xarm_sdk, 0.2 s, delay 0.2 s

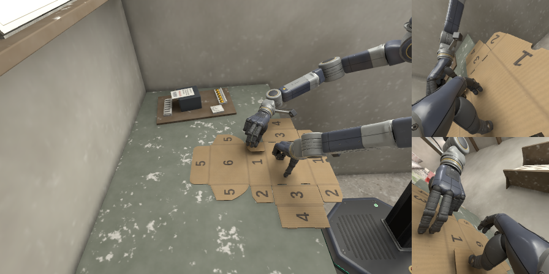R 674 -51 901, 38 54 -75, 39 64 66, 60, tips 15 9 124, 23 84 125, 6 84 125, -10 40 66, -21 39 60. L 572 40 868, 24 -1 -97, -3 100 -2, 70, tips 15 -4 124, 24 -89 125, 6 -89 125, -10 -40 66, -22 -39 60. Base. Camera 793 697 1575, 7 -77 -64, -100 -2 -9
right.set_servo_cartesian([673.5, -51.5, 901.3, 138.6, 2.1, 146.9])
right.set_gripper_position(530)
right.move_thumb(15.3, 9.2, 124.4)
right.move_index(23.4, 84.1, 125.4)
right.move_middle(6.1, 84.0, 125.0)
right.move_ring(-10.0, 40.1, 66.0)
right.move_little(-21.3, 39.0, 59.7)
left.set_servo_cartesian([572.5, 40.0, 868.4, -178.8, 14.1, -178.2])
left.set_gripper_position(621)
left.move_thumb(14.9, -4.1, 124.4)
left.move_index(24.0, -89.4, 125.1)
left.move_middle(5.8, -89.1, 125.3)
left.move_ring(-10.3, -40.1, 66.2)
left.move_little(-21.7, -39.2, 59.8)
base.move(0.0, 0.0, 0.0)

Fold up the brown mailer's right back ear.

right.set_servo_cartesian([673.6, -51.5, 912.9, 138.7, 2.0, 146.9])
right.set_gripper_position(626)
right.move_thumb(14.2, 2.1, 124.6)
right.move_index(23.4, 89.1, 125.5)
right.move_middle(6.1, 89.0, 125.0)
right.move_ring(-10.4, 40.2, 66.2)
right.move_little(-20.6, 39.1, 59.7)
left.set_servo_cartesian([571.5, 41.7, 864.2, -180.2, 14.0, -178.6])
left.set_gripper_position(672)
left.move_thumb(14.9, -1.1, 124.4)
left.move_index(25.1, -93.0, 126.1)
left.move_middle(5.8, -92.1, 125.3)
left.move_ring(-9.8, -40.1, 66.2)
left.move_little(-21.5, -39.2, 59.7)
